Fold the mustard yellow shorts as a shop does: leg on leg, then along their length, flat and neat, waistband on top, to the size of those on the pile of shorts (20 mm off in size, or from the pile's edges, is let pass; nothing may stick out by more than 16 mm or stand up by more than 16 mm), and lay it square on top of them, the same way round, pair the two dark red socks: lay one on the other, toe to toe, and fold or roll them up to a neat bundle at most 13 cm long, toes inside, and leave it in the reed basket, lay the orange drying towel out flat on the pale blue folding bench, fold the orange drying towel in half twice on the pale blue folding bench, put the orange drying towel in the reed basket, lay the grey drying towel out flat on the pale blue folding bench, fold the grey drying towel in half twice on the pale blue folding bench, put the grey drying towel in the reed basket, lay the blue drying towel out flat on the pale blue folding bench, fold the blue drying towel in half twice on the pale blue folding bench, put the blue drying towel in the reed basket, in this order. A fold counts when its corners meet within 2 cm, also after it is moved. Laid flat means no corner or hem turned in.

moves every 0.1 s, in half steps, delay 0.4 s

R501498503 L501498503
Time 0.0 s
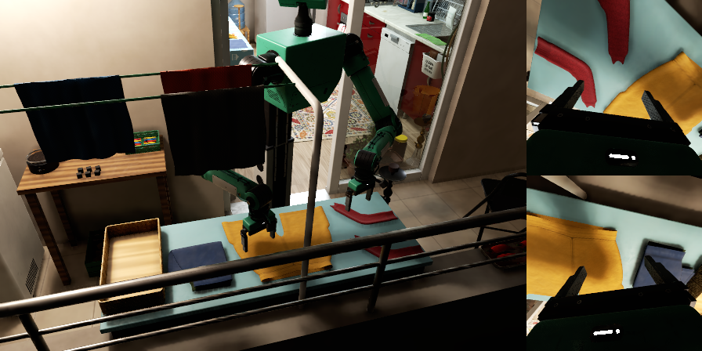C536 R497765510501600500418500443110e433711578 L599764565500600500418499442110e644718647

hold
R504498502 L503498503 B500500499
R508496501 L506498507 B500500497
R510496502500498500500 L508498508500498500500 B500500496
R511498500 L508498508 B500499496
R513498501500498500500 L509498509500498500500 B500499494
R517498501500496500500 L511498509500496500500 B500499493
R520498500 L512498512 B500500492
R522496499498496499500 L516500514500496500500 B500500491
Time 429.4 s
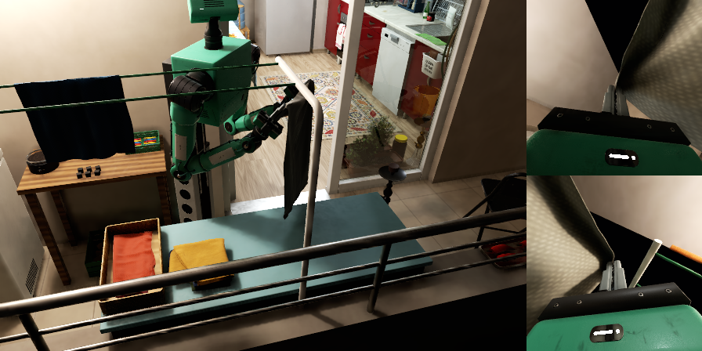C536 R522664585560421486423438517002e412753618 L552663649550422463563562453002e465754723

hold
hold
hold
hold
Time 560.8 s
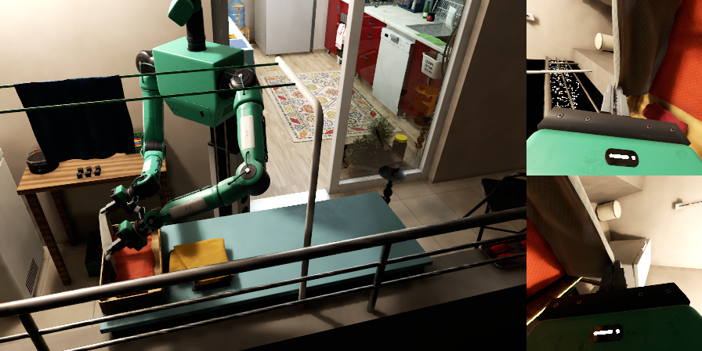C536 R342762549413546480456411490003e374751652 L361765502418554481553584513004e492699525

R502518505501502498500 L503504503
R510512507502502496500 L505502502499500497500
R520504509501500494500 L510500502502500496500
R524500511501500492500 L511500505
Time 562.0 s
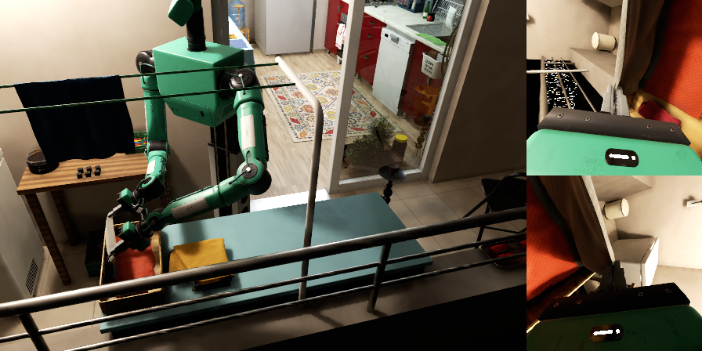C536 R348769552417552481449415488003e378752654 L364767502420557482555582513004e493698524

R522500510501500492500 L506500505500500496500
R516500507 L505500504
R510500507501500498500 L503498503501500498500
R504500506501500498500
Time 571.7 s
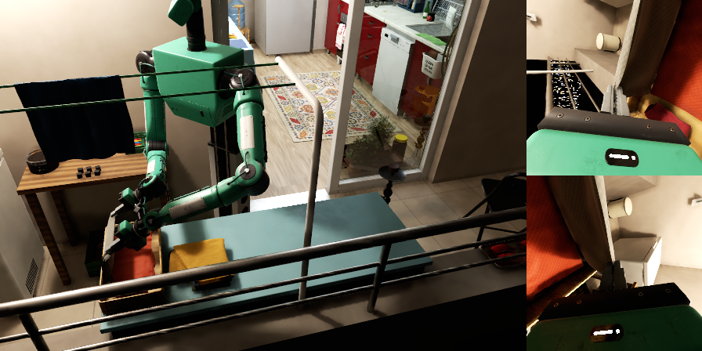C536 R351769553418555482447416487003e376752654 L362765502418554481552584512004e492700525

hold
R501498503
hold
hold
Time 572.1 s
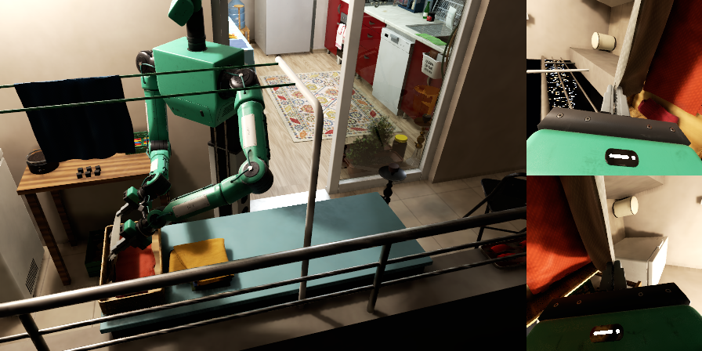C536 R356769554421559482443419487003e379752654 L366765503420557482555582513004e495697524

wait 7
R502500505501500498500 L503500503
R505502504 L506502505499500497500
R508504506502500496500 L512504508500500496500
R510506507500500496500 L515506506500500496500
R513506506500500496500 L515506506500500496500
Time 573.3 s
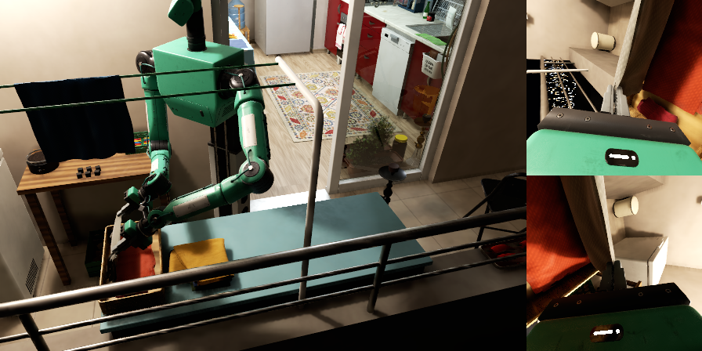C536 R356769554421559482443419487003e380752654 L366765503420557482556582513004e495697524

R513506506502500496500 L515506506500500496500
R511508505 L515508506500500496500
R508508506499500497500 L515508506500500496500
R506508505499502497500 L513508506502500496500
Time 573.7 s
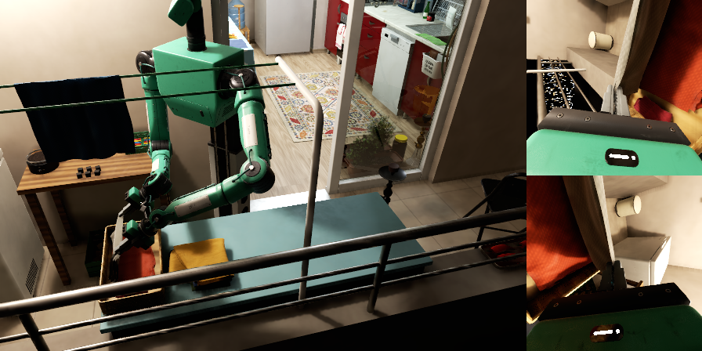C536 R358770554423561482441421486003e381752655 L369767504421559482558581513004e496696524

R506510505502502496500 L513510506502500496500
R506510505 L511510505500500496500
R506510505501500498500 L510510507
R505510504 L508510506501500498500
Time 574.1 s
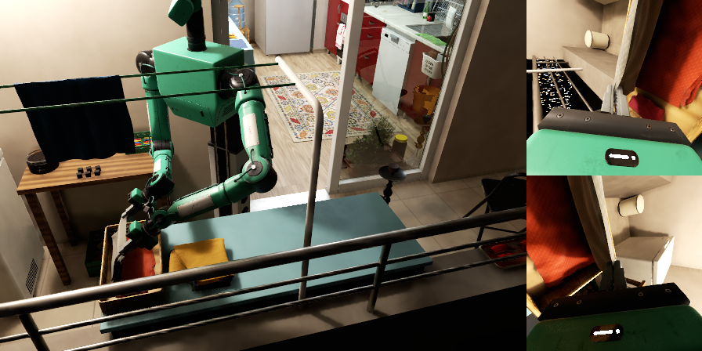C536 R360772555424562482439422486003e383752655 L372769504423561482560579513004e498696524

R502512505499500497500 L505512504501500498500
R500512504 L501514503
R498512504 L499516502
R499508502 L499512502
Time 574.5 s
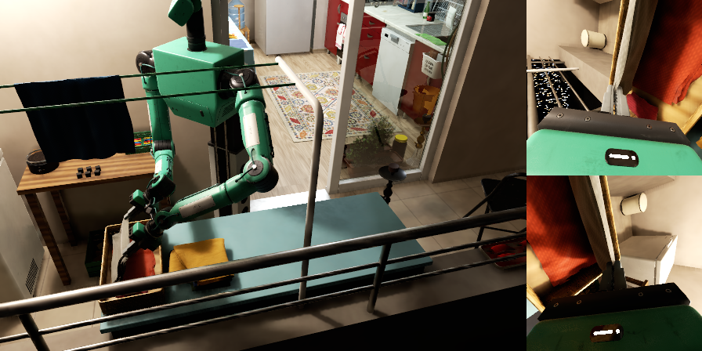C536 R362775555425564483438423486003e384752655 L374772505425563482562577514004e499695524

R499504502 L500506504
hold
hold
hold
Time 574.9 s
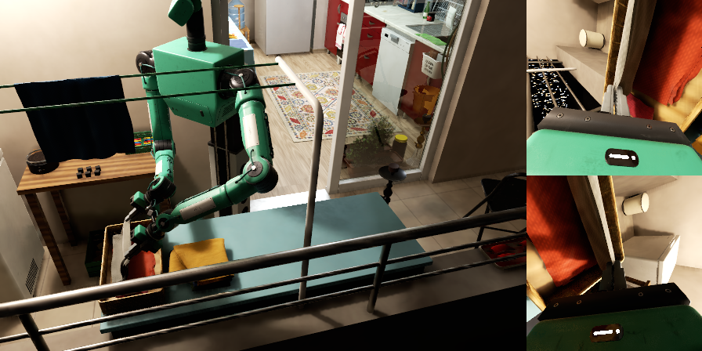C536 R362778555426565483437424486003e384752656 L375775505425564483563577514004e498697524

hold
L497494501
R498496504 L496490500
R497494503 L495488502
R497492503 L493486501
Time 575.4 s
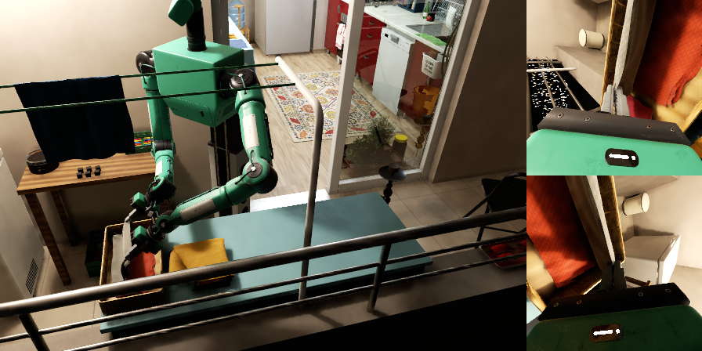C536 R362778555426565483437424486003e384752656 L375776505425564482563577514004e498697525

R497492503 L491484500499500502500
R495494502499498502500 L491484500
R495494502 L491486500
R495492502 L489488500499498502500
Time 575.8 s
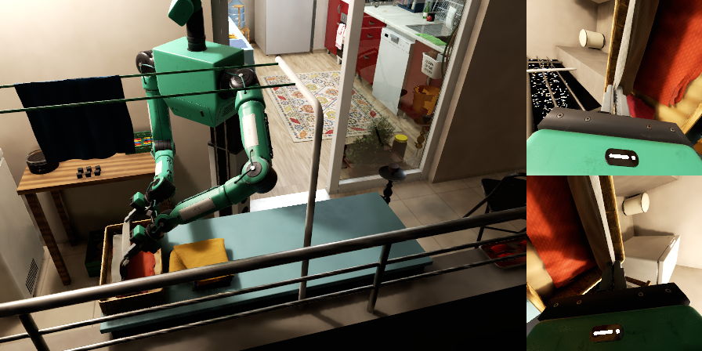C536 R362778555426565483437424486003e384752656 L374774505425564483563577514004e498696524

R495492502 L488488497
R493494501 L488488497499500502500
R494494499499500502500 L487488499
R493494501 L487492499
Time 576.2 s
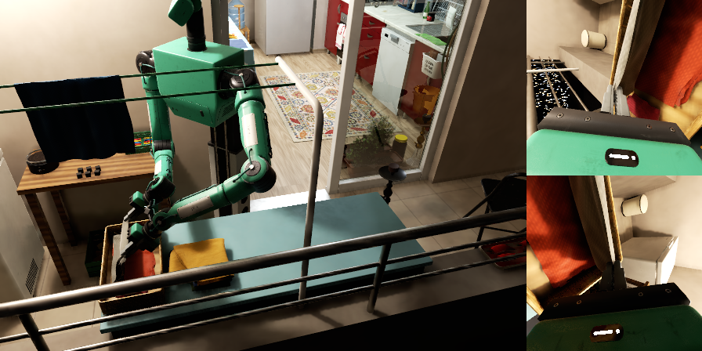C536 R361777555425564482438423485003e383752656 L372772504424563482562578514004e497695523

R491496500 L486494498
R491498500 L486496498499500502500
R491498500 L486498498
R491498500 L488500497
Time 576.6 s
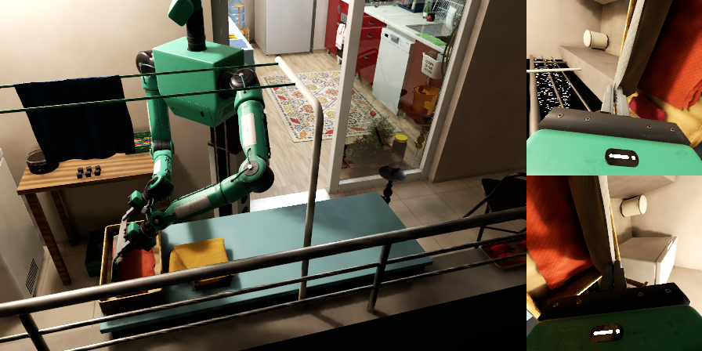C536 R360776554425563482438423485003e383752656 L369770503424562482561578514004e495695523

R491502500 L492506499
R493504501 L496510500499500497500
R497506503501502498500 L499512502
R498506504 L499512502501500498500
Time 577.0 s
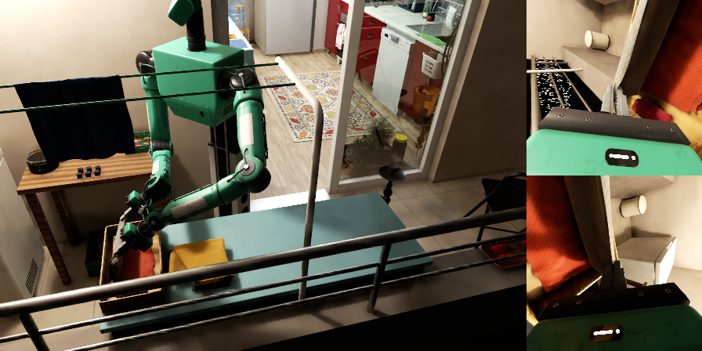C536 R358775554425563482438423485003e381752655 L366770502423561482560579514004e492695523

R499506502 L501514503501500498500
R499508502 L501512503499500497500
R500508504 L505512504500500496500
R502508505 L506510505
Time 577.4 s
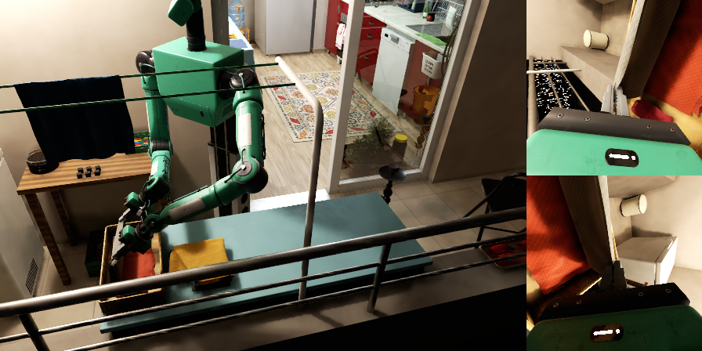C536 R357777553425564483438423486003e381752655 L365772502424562482561578514004e490695523

R503506503 L505506504
L505504504
R500500504
R498500504
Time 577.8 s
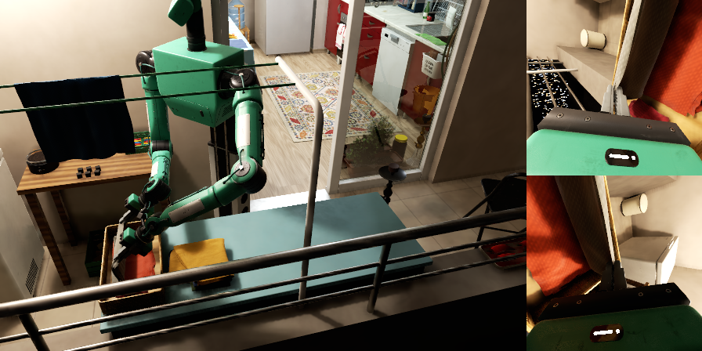C536 R357779553425564483438423486003e381752655 L366776502425564483562577514004e489696523

hold
hold
hold
R501496503 L499494502
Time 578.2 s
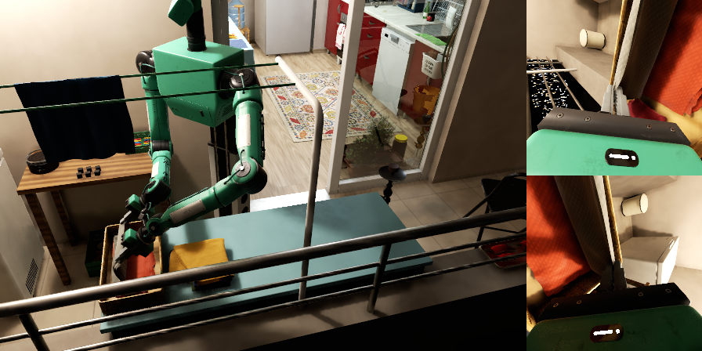C536 R357779554425564483438423486003e382752655 L367777502425564483562577514004e489696523

R499492502 L499490502
R498490504 L498486504499498502500
R498488504 L497484503
R498488504 L497484503499500502500
R497488503499500502500 L497484501
R497488503 L497484501499500502500
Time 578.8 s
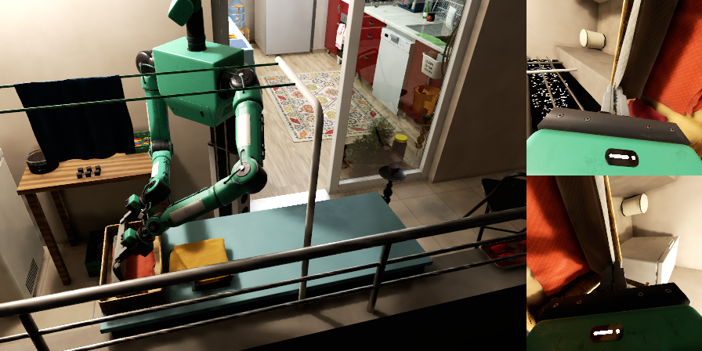C536 R357779553425564483438423486003e382752655 L367776502425564483562577514004e489696523

R497488501 L497484501498500504500
R497488503 L495482502498500504500
R497488503499500502500 L495482502
R497490503 L495484502499500502500
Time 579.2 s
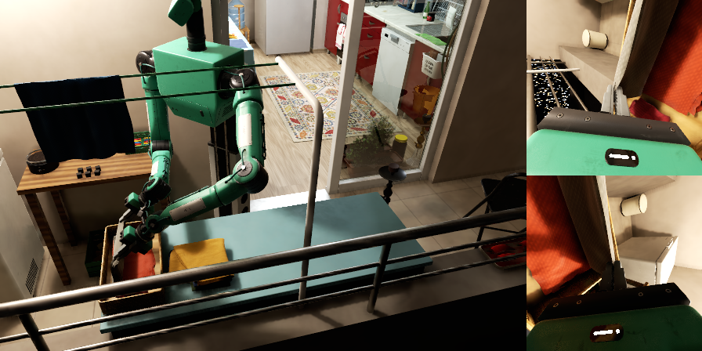C536 R357777553425563483438423486003e381752655 L366773502424563482561578514004e490696523

R497490503499500502500 L495486502498500504500
R497492503 L497488503
R498494504 L497490501499500502500
R498496504
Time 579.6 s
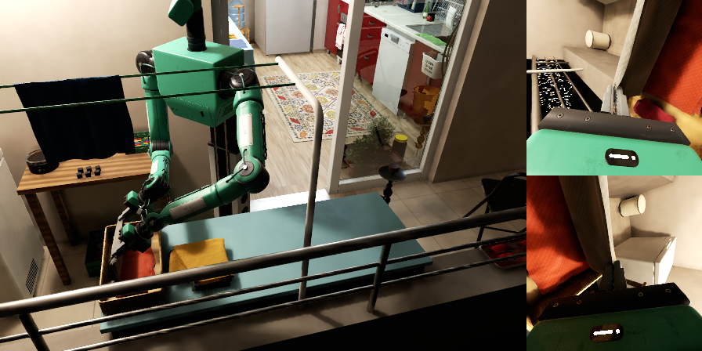C536 R356774553424563482439422486003e381752655 L365769502423561482559579514004e491695523

hold
hold
hold
hold
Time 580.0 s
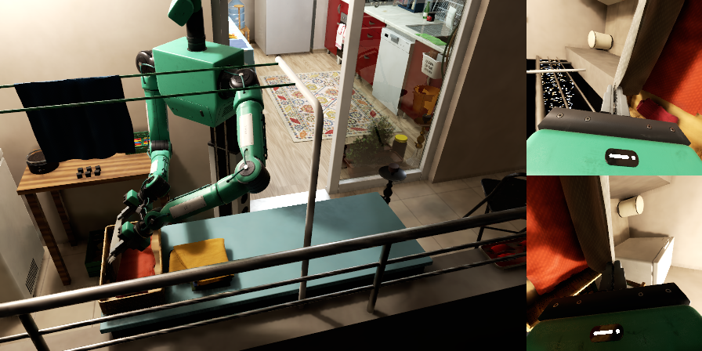C536 R356773553424562482440422486003e381752654 L365767502422559482558581513004e492695523

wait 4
R499494502
R497492501501500503500
R496488500
R493488501499502502500
R489490500499502502500 L499500502
R486494498498500504500
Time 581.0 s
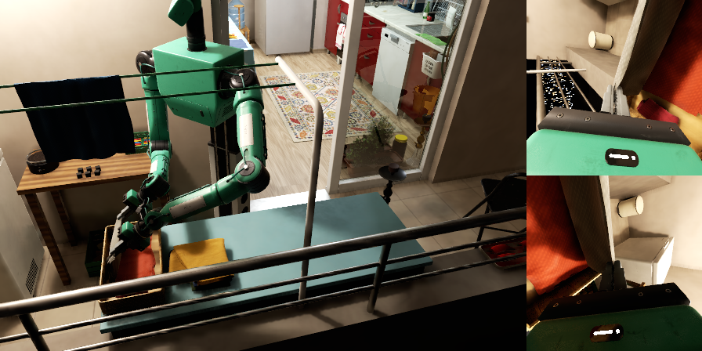C536 R356772553424562482440421486003e381752654 L364767502421559482558581513004e492695523

R484498497
R486498498 L499498502
R486498498
R485500500499500502500 L499500502
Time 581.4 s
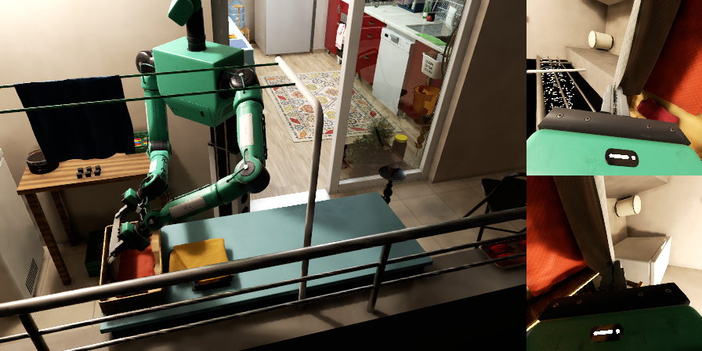C536 R354771552422560483441420486003e380752653 L364767502421559482558581513004e492695523

R488504501 L497504503
R493508501501500498500 L497508503
R497510503 L498510504501500498500
R498512504 L501512503
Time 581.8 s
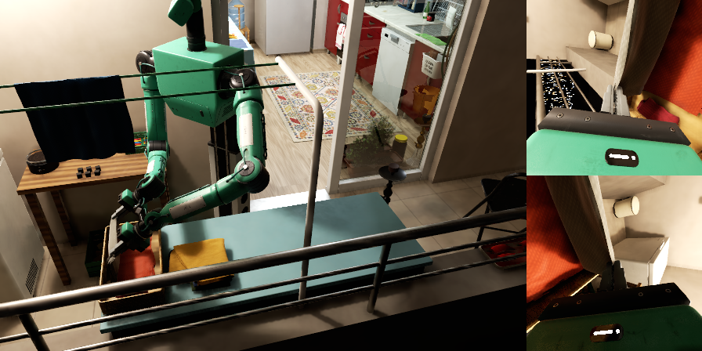C536 R351771551422559482442420486003e378751653 L364768501421559482558581513004e491695523

R500514504501500498500 L501510503499500497500
R503514503 L503510503500500496500
R505512504499500497500 L503510503
R505512504500500496500 L503510503501500498500
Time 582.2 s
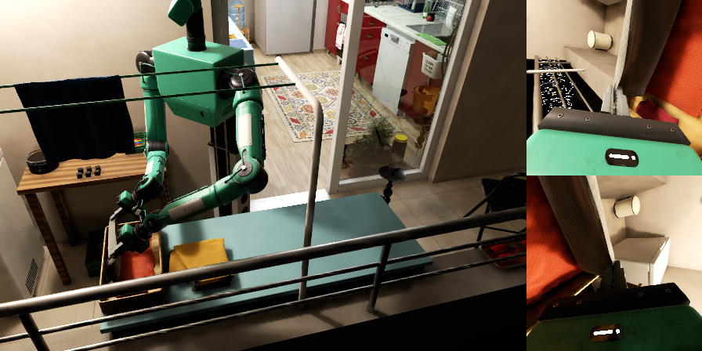C536 R349773551422560482442420486003e377751653 L364770501422560482558580514004e490696523

R506512505 L503510503500500496500
R506510505502502496500 L505508504500500496500
R508510506 L506508505502500496500
R509508504500500496500 L506508505502500496500
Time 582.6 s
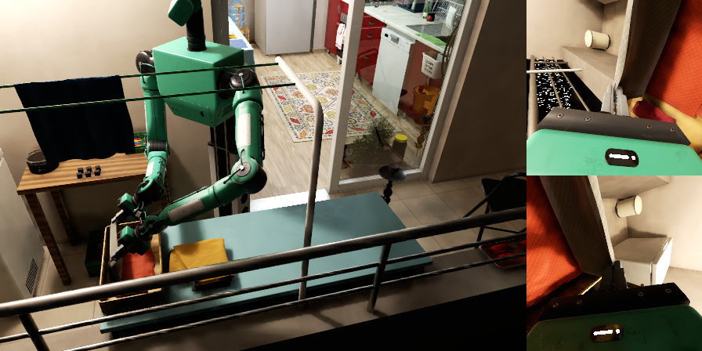C536 R350776551423561482441421486003e378752653 L364773501423561482560579514004e489696523

R509506504 L505504504e497504501
R505502504 L503502503499500497500e499506502
Le496500500
hold
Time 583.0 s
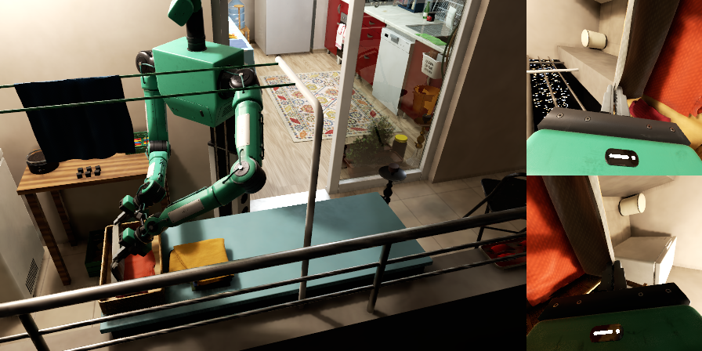C536 R352779552424563483439422485003e379752653 L366775502425563483562577515004e488696523

hold
L500500504
hold
hold
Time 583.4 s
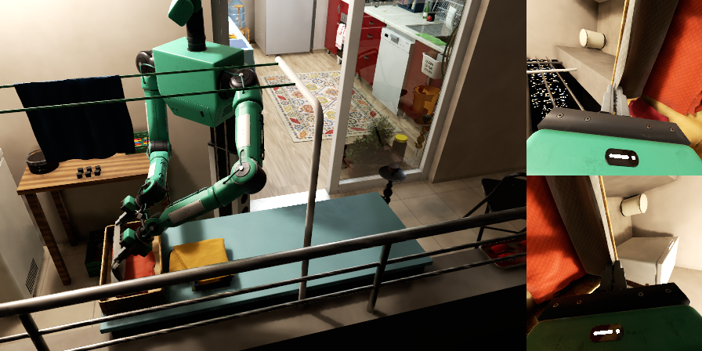C536 R353780552425564483438423485003e380752654 L366776502425564483563577514004e488696523

hold
R499496502 L499494502
R499492502 L499490502499500502500
R498488504 L499486502
R498484504499500502500 L500484504499500502500
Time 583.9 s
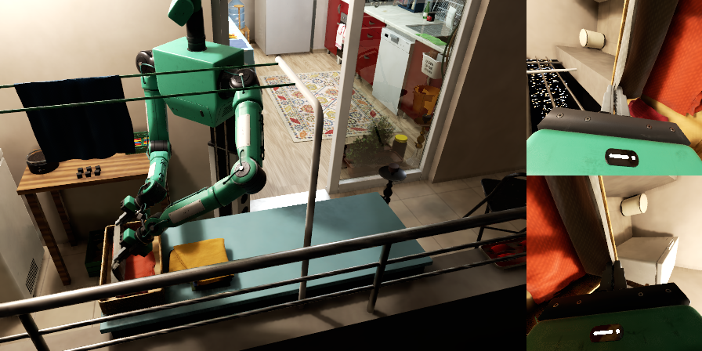C536 R353780552425564483438423485003e380752654 L366776502425564483563577514004e489696523

R498484504 L498482504498500504500
R498484504498500504500 L497484503
R499484502 L497484501500500504500
R499484502501500503500 L497482501
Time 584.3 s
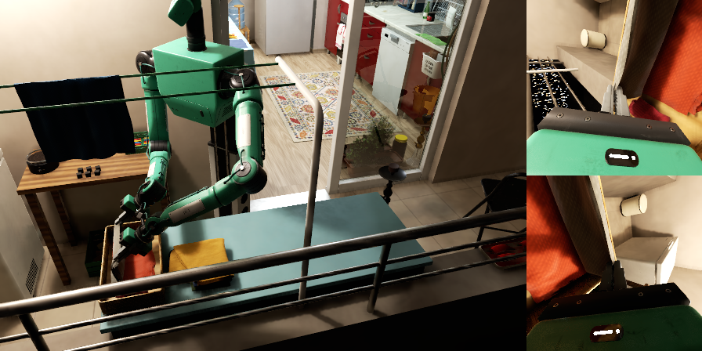C536 R353778552425564483438423485003e380752654 L366774502425564482562577514004e489696523

R497484501 L499484502499500502500
R497484503499500502500e490498493 L497484503498500504500
R495484502 L494484504
R495486502499500502500 L492486503498500504500
